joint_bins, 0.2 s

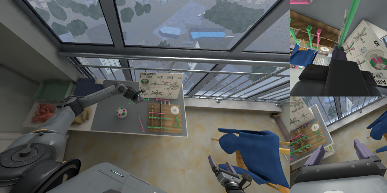R joints -44 7 50 127 -61 -24 -142, 258 -447 308, 68 4 -73, 3 -100 -3, 94. L joints 31 39 -56 83 -48 -22 -137, 496 164 185, 25 -39 -89, 85 53 1, 5. Torso joints 658. Base. Head 22 67. Camera 214 22 1007, 36 15 -92, 37 -93 0

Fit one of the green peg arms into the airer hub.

128 128 128 128 128 128 128 255 110 153 133 153 138 132 132 1 128 128 128 128 128 128
